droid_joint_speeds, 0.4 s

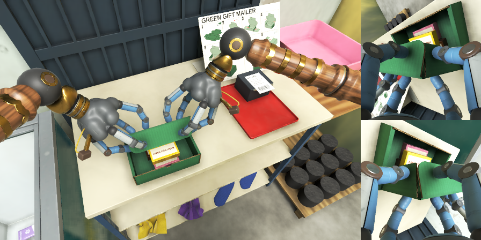R joints 44 59 -77 93 86 -78 -17, 718 -70 984, -1 60 -80, 53 68 50, 65, tips 0 -42 179, 43 0 179, -1 42 179, -41 0 178. L joints 34 84 -102 72 125 -70 -53, 747 77 985, -24 -54 -80, -22 84 -50, 64, tips 0 42 179, 43 -1 179, 0 -42 179, -42 0 179. Torso joints 393. Base. Camera 362 152 1530, 53 -32 -78, -53 -85 0

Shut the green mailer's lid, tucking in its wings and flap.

[0.19, -0.08, -0.25, 0.35, -0.40, 0.21, -0.20, 0.68, 0.000, 0.000, 0.000, -0.003, -0.002, 0.001, 0.003, -0.001, 0.000, 0.000, 0.000, 0.000, 0.24, -0.03, -0.10, 0.48, -0.33, 0.45, -0.22, 0.68, 0.000, 0.000, 0.000, 0.000, 0.000, 0.000, 0.000, 0.000, 0.000, 0.000, 0.000, 0.000, 0.001, 0.000, 0.000, 0.000]
